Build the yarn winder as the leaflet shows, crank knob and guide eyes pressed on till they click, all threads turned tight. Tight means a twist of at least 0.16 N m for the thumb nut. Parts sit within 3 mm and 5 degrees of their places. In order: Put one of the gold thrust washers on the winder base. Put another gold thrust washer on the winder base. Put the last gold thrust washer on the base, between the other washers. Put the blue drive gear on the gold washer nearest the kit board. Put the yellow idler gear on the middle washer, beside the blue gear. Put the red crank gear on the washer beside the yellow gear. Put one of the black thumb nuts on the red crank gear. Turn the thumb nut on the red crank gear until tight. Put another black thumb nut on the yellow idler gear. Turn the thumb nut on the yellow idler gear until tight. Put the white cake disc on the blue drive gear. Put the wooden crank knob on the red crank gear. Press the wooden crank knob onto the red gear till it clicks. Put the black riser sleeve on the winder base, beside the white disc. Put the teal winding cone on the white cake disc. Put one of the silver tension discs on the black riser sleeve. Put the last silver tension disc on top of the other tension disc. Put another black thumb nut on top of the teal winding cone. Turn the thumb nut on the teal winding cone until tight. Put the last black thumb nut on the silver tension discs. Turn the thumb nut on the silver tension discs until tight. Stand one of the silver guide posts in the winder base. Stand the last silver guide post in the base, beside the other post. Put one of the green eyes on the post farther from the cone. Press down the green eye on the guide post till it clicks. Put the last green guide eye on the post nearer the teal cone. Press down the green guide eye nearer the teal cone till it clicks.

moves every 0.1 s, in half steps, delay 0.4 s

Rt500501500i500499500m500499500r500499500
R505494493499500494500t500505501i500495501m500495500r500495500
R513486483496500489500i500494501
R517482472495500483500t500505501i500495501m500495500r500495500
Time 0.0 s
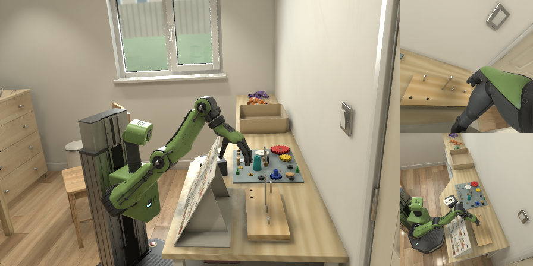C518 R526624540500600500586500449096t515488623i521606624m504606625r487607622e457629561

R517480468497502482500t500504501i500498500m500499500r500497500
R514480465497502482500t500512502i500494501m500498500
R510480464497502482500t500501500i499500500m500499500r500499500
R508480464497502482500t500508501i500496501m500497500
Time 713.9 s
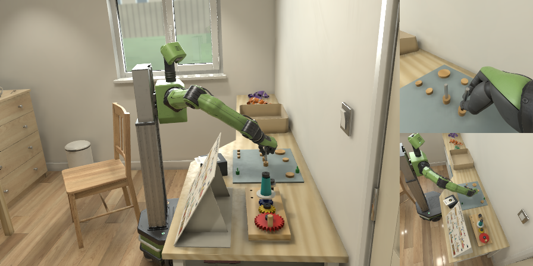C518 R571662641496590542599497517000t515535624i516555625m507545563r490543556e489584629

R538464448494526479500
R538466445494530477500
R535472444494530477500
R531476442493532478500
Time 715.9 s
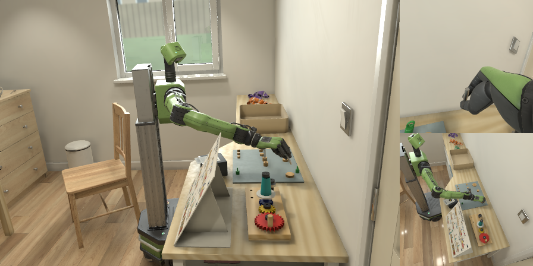C518 R586648593564576492557445439000t515535624i516555625m507545563r490543556e472602622

R471496457504536489500
R471498457507538489500
R474498457508538491500
R473496460509536493500
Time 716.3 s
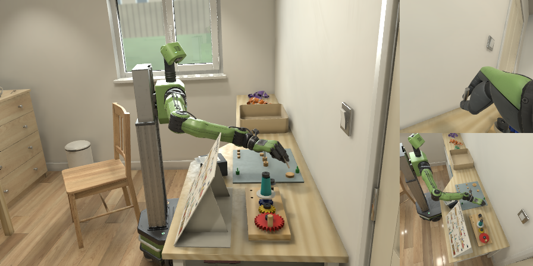C518 R581647583567571476535442426000t515535624i516555625m507545563r490543556e469610622

R473494463509536493500
R472492464511536494500
R471494467513536494500
R471496467513534494500
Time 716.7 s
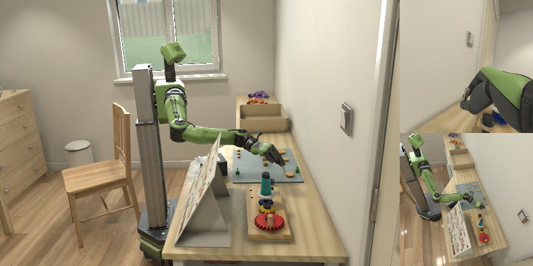C518 R575647572563567461507445417000t515535624i516555625m507545563r490543556e470624624

R469498471516534495500
R468498472518534496500
R469498476519534495500
R468500479520532497500
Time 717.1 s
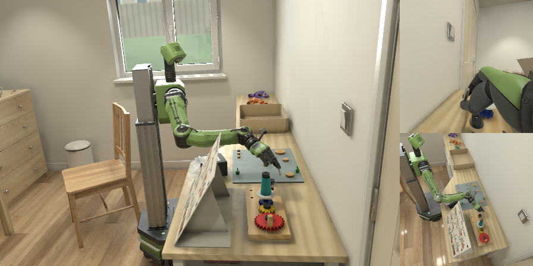C518 R569646565555569453484453413000t515535624i516555625m507545563r490543556e474631626

R469506484520532497500
R466508486522530498500
R467512490523530497500
R467514493523530497500
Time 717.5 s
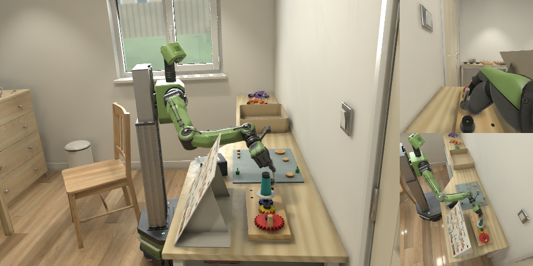C518 R563646560547573450464464414000t515535624i516555625m507545563r490543556e479633628

R466518496523530497500
R466522496523530497500
R463524496524530499500
R462526497524530499500
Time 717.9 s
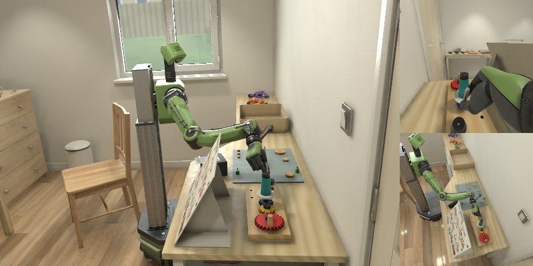C518 R556649557537581454443480420000t515535624i516555625m507545563r490543556e487633631

R456530496522530498500
R455532495517530499500
R459532494511524501500
R468526492507516502500
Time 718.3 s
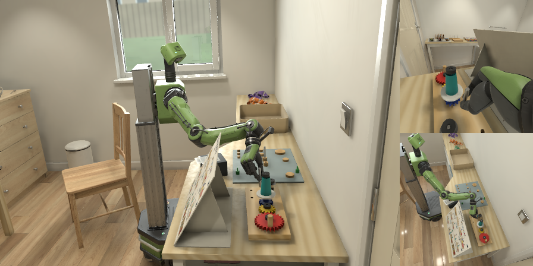C518 R549654557530587461429493430000t515535624i516555625m507545563r490543556e491632632

R481516495t503512496i502489496
R492504499500504500500
R498500501
hold
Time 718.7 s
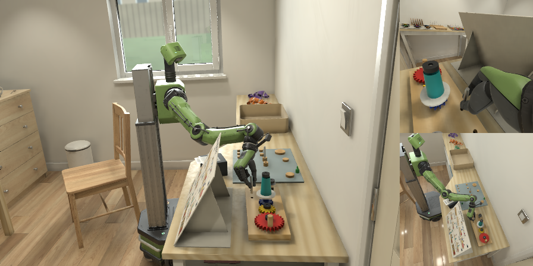C518 R541661556523591466417500444000t515535624i516555625m507545563r490543556e494630633

hold
R504500502500494503500
R508500501498490504500
R511500501498488504500
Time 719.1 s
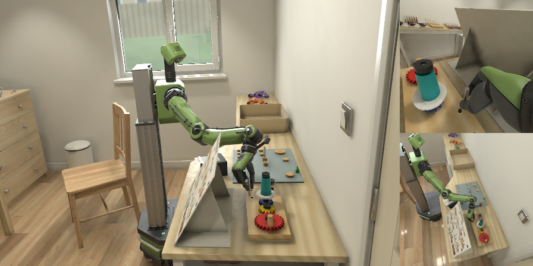C518 R539662555522591466416500446000t516535624i516555625m507545563r490543556e494630633

R510502500498488504500
R507506499497492502500
R506508501498496501500
R503506500
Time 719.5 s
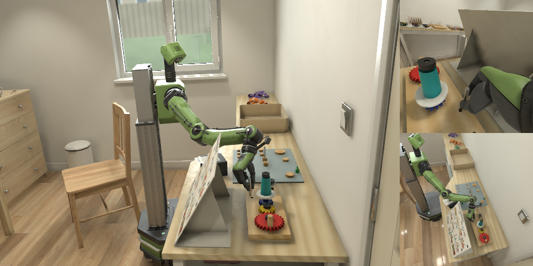C518 R540662555522591466418498442000t516536624i516555625m507545563r490543556e494631633

R501504502
R500504500
R500506500
hold
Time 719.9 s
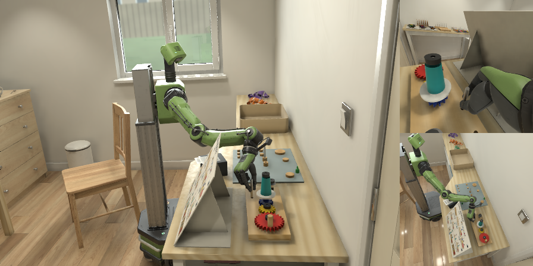C518 R542664555522591466421496438000t516536624i516555625m507545563r490543556e493632633

R501504502
R501504502
R500506500
R500508500
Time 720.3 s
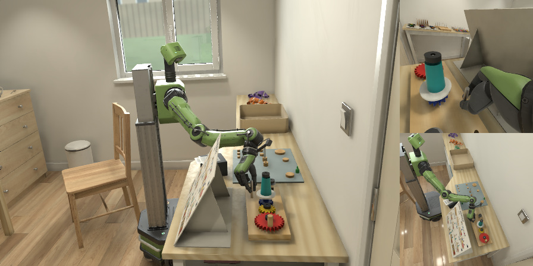C518 R542665555522591466421496438000t516536624i516555625m507545563r490543556e494632633

R500510500
R501510502
R500510500
R498510501
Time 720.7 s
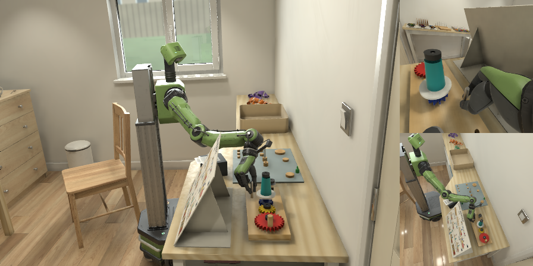C518 R542666555522591466421496438000t516536624i516555625m507545563r490543556e494633634

R498510501
hold
R500502500
hold
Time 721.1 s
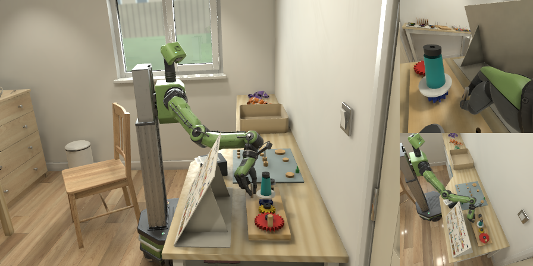C518 R542668555522591466421496439000t516536624i516555625m507545563r490543556e494634634

hold
Rt500509497i501491497
Rt500503499i500497499
Rt500499500i500501500
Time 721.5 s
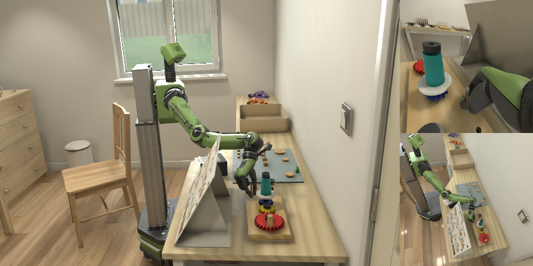C518 R542669555522591466421496439000t516536624i516555625m507545563r490543556e494634634

Rt500498500i500502500
Rt501497500i500503500
Rt501497500i500503500
hold
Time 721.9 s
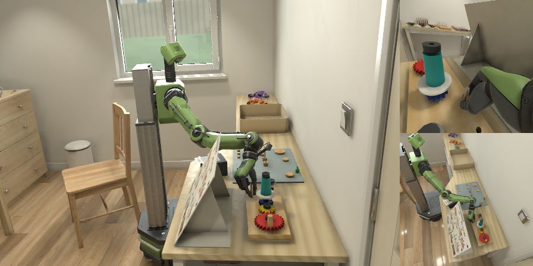C518 R542669555522591466421496439001t516535624i516556626m507545563r490543556e494634634

Rt499500500i499504500m500499505r500498504
R500496500m500499504r500499505
R500480500t499500501m500499507r500499505
R500458500r500499506
R500436500500498500500m499501504
R505424503498494501500m499501503r500499504
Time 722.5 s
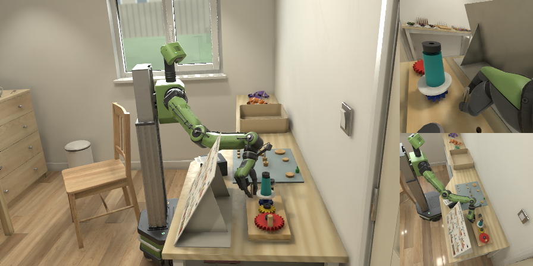C518 R542669555522591466421496439006t516531624i516560626m507545564r490542557e494634634

R523430510496484501500m500500502
R542444518491474502500t500497500i500503500m500500502
R556468522487466503500
R557486521481464502500m500500502
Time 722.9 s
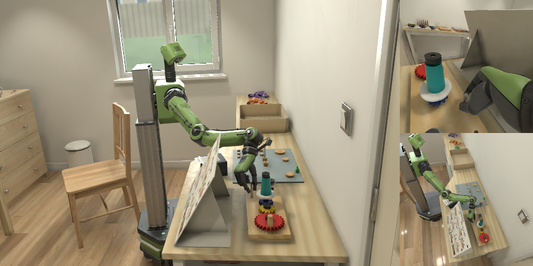C518 R542662555523591466422496438007t515531625i515562626m507544570r490541564e493631633

R555498521480466503500
R550502522478466502500
R549506523478466502500
R544510524478466502500
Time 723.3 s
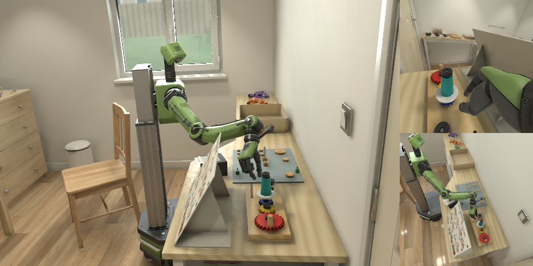C518 R549650558527590465433492426010t515529625i515564626m506544573r490540566e493630632

R541512523480466500500
R538512526480466500500
R537514527481466502500
R534514530481464502500
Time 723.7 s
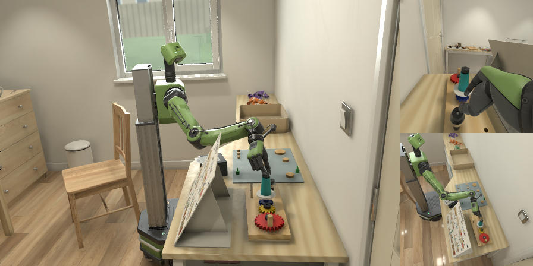C518 R560650562535585460453479415011t515528625i515565626m506544574r490540566e489635632

R531514529483464501500
R529514531483464501500
R528514532486464501500
R524512534487462503500
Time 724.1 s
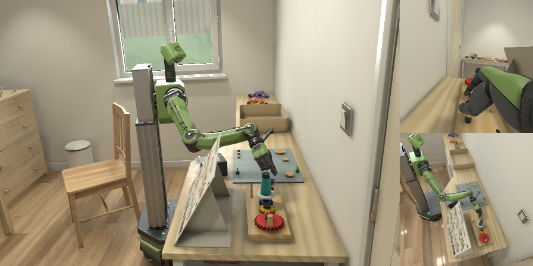C518 R568653567544579457474465410011t515528625i515565626m506544574r490540566e483638631

R523512535487462503500
R520510535488462504500
R518510536488462504500
R518508539491462505500
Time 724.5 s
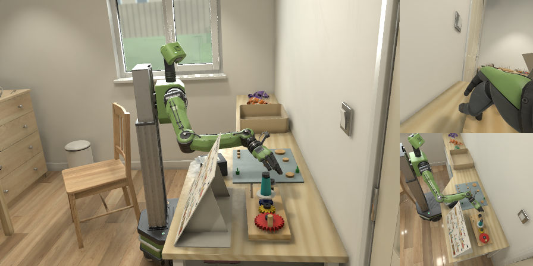C518 R574655573553575460498454411011t515528625i515565626m506544574r490540566e476637629

R515508542492460506500
R514506540493460508500
R512504541493462508500
R513502543495462509500
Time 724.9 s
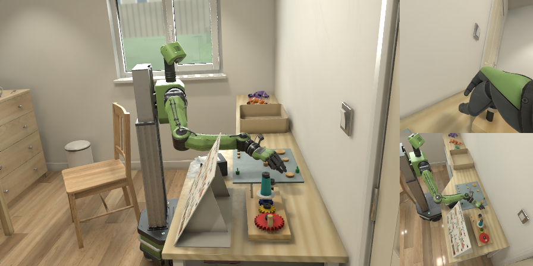C518 R578657581561573469522447418011t515528625i515565626m506544574r490540566e470632626

R512500544493462511500
R510498545494462512500
R509498547494462512500
R509496547497462512500
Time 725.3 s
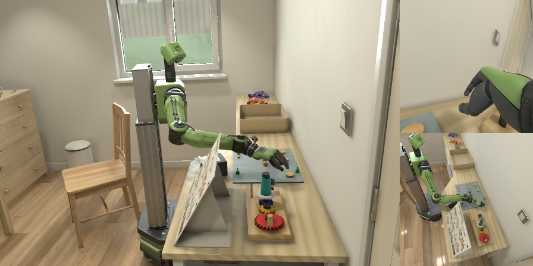C518 R582659590564575482546444431011t515528625i515565626m506544574r490540566e467624623

R507494548497462512500
R506492549497464515500
R504492550497464515500
R504490553497464515500
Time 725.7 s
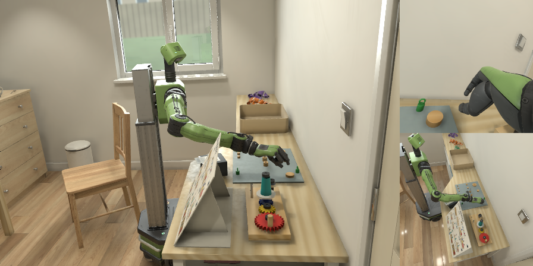C518 R584659601560580497569446451012t515528625i515565626m506544574r490540566e469611621

R501490553497462515500
R499490554498462517500
R499488554496464518500
R498486555496466518500
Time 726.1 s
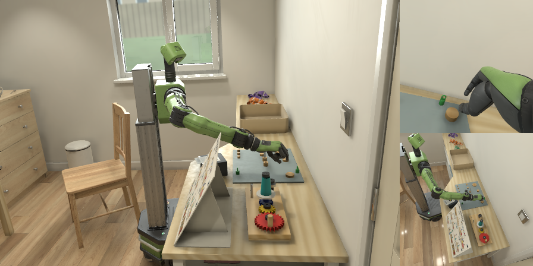C518 R585658610552585509582452469012t515528625i515565626m506544574r490540566e472602622

R495486555498464520500
R491486556498464520500
R489486557498466520500
R487488558498466520500
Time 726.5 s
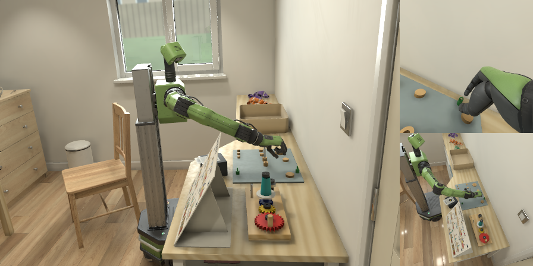C518 R584656623536591519593464496012t515528625i515565626m506544574r490540566e480590625

R484488561498466520500
R480490562497466522500
R478496563499468521500
R474502561498472520500
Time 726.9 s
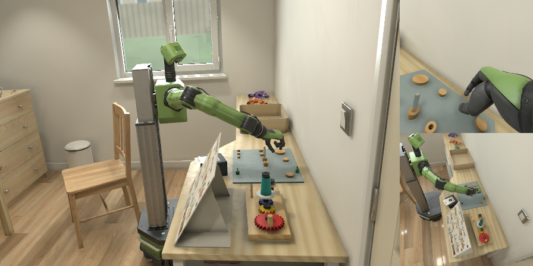C518 R582654633520595524595475517012t515528625i515565626m506544574r490540566e486583628

R475512553501478514500
R478516540500486510500
R489514521502494506500
R496502508
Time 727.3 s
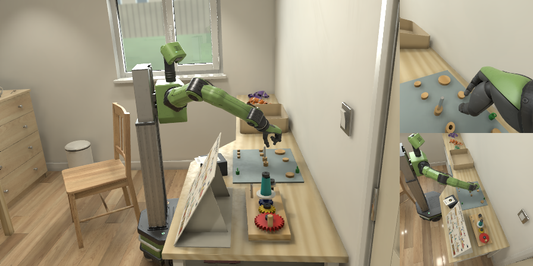C518 R577652645500597524591490540012t515528625i515565626m506544574r490540566e493576634

hold
hold
hold
hold
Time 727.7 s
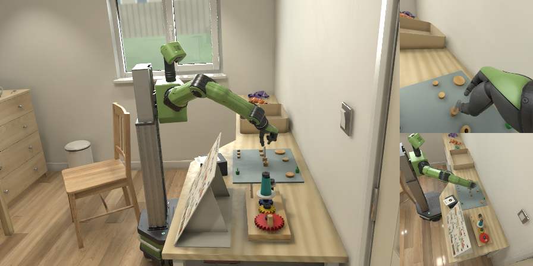C518 R573654654490597524587497550012t515528625i515565626m506544574r490540566e496573637

R498516501499506498500
R498532504499512498500
R497544505500518500500
R498548507500520500500
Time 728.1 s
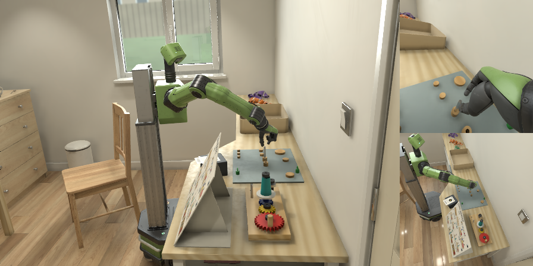C518 R573654654490596524587497550012t515528625i515565626m506544574r490540566e496574637

R499546506500520500500
R497540505500520500500
R497532502500518500500
R497522502500514500500
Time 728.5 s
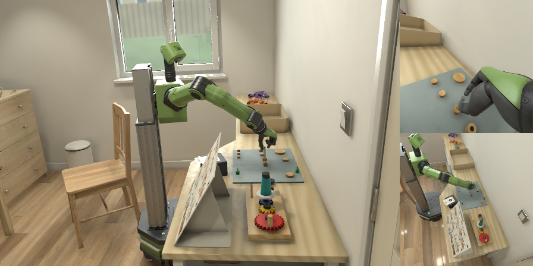C518 R573661655492597525591497542012t515528625i515565626m506544574r490540566e496575635

hold
R501504502
hold
Rt500507500i500494500
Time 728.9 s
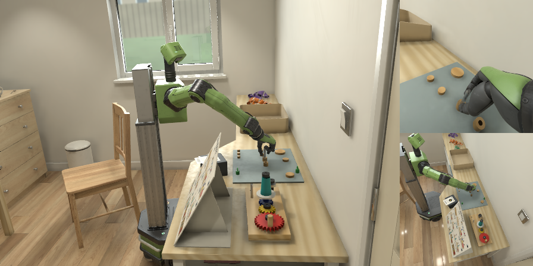C518 R572669656496597526596497529012t515528625i515565626m506544574r490540566e495578634

hold
Rt500507500i501494500
Rt500506500i501494500
Rt500506500i501494500
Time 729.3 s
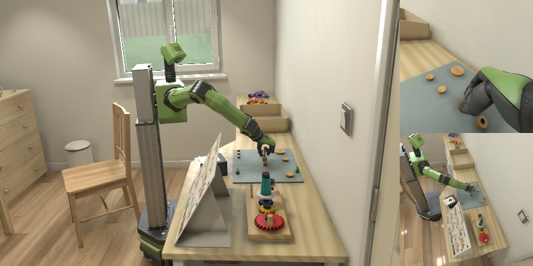C518 R572670656496596526596497527010t515529625i515564626m506544574r490540566e495579634

Rt500502499i500496499
Rt500506497i501494497m500500499r500500499
Rt501512496i502490496m500500497r500500497
Rt501515495i502487495
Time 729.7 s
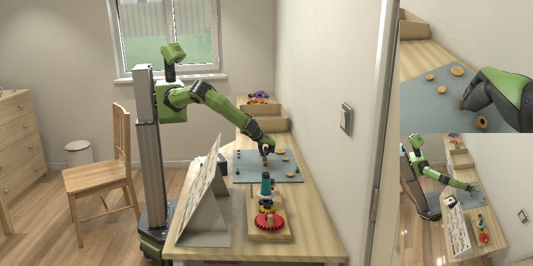C518 R572670656496597526596497528000t515536625i516558626m506544574r490540566e495579634

Rm500500497r500500497
R500496500m500500497r500500497
R500490500500494500500m500500497
R500484500500490500500m500500497r500500497
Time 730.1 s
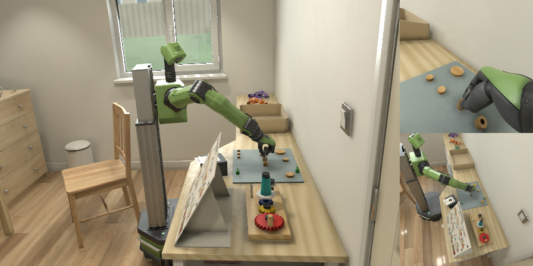C518 R572670656496597526596497528000t515537625i517557625m506544573r490540564e495579634

R500480500499488498500
R501474502499486498500t502513495m500500497r500501497
R501468502500482500500
R500470500498486501500
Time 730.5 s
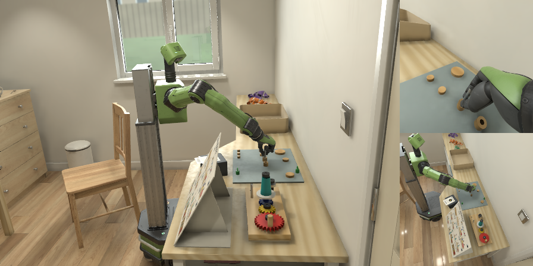C518 R572668656495596526595497531000t515537624i516557625m506544569r490540560e495579634

R500484500500492500500t502513496m500500497r500501498
hold
hold
hold
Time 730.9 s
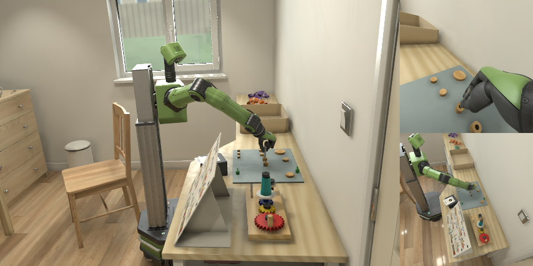C518 R572663656493597525592496540000t515537624i516557625m506544566r490541558e495577635

R513488484501512492500
R528476468504524482500
R533474454504530476500
R528480452504532476500
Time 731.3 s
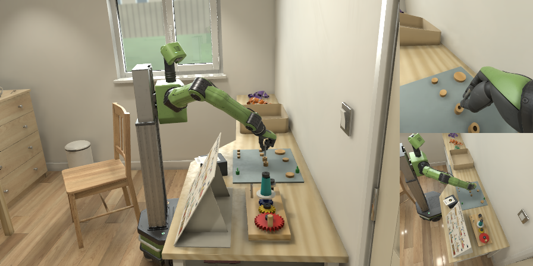C518 R572662656493597525591496542000t515537624i516557625m507545564r490542556e495577635

R526488452503532478500
R521494453501534479500
R517500451501534479500
R514502450502534480500
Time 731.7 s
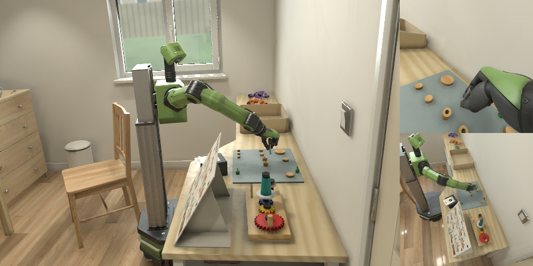C518 R578658649508596527595484527000t515537624i516557625m507544563r490542556e491579632

R512506450502534480500
R510504451501534482500
R506506452502534483500
R501506453502536483500
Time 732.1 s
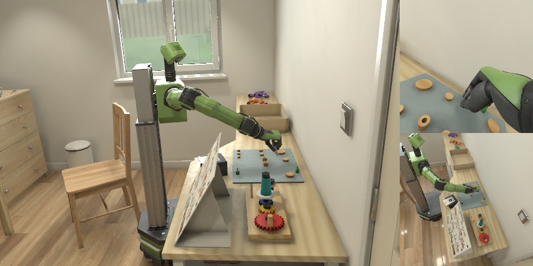C518 R583657637531592524595468501000t515537624i516557625m507544563r490542556e481588626

R500504452502536483500
R496504452500536484500
R494504454500536487500
R491504453501538489500
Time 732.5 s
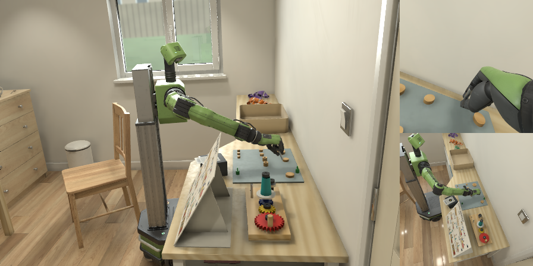C518 R585658627547587515587457478000t515537624i516557625m507544563r490542556e475597623

R491504453503538488500
R490502455503538488500
R488502456503538490500
R487500457502538493500
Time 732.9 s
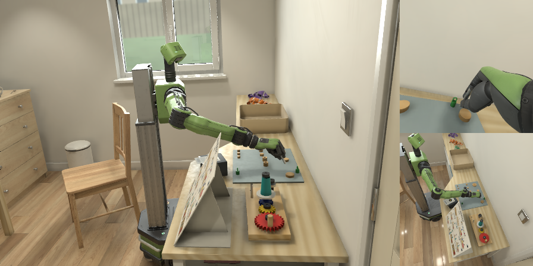C518 R585659618557582504576450459000t515537624i516557625m507544563r490542556e471605622

R485500458504538492500
R483498460505538493500
R481498459506538495500
R481498459506538495500
